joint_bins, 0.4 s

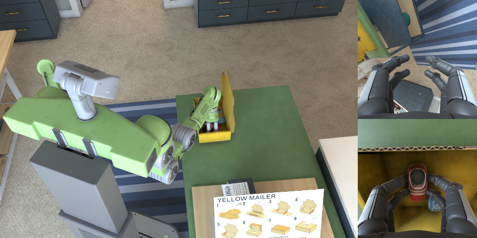R joints 5 9 67 13 34 -108 2, 586 -238 825, 0 0 -100, 89 46 0, 32, tips 19 -23 146, 18 24 146, -18 25 146, -18 -24 146. L joints 47 3 73 29 95 -146 -60, 484 429 950, 28 -50 -82, -4 85 -53, 33, tips 18 24 146, 18 -24 147, -18 -24 146, -18 24 146. Torso joints 697. Base. Camera -533 -601 2350, 57 28 -78, 38 -92 -5

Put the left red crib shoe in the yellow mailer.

128 128 128 130 129 125 129 76 128 122 129 128 135 129 128 135 129 128 122 129 128 128 129 127 129 127 129 65 128 128 128 128 128 128 128 128 128 128 128 128 126 128 128 128
